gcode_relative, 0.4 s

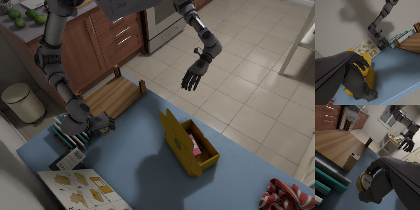R 194 -315 88, -2 5 -100, -33 94 5, 52, tips 15 14 124, 24 80 126, 5 81 126, -13 75 122, -34 76 110. L 241 158 175, 15 -40 -91, -31 85 -42, 68, tips 15 -5 124, 24 -88 126, 5 -88 126, -15 -89 122, -37 -88 109. Base. Camera 847 -324 963, -57 27 -78, 50 87 -6

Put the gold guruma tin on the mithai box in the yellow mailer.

T1 G91 G1 X0.0 Y0.0 Z0.0 A0.0 B0.0 C0.0 S37.0
M100 (base) 3.8 21.7 -1.7
